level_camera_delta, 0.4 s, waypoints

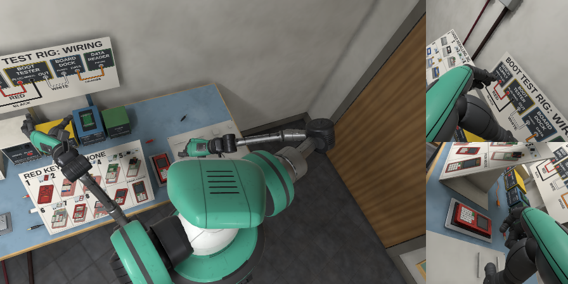R 43 1214 628, -20 95 22, -98 -19 -6, 36, tips 15 12 112, 15 82 113, 6 43 74, -10 40 66, -21 39 60. L -406 866 556, -12 27 96, 99 4 11, 96, tips 15 12 123, 21 -106 124, 4 -106 125, -13 -107 122, -28 -104 102. Base. Camera 1326, 10 86 50, 99 -11 0

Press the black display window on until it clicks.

done
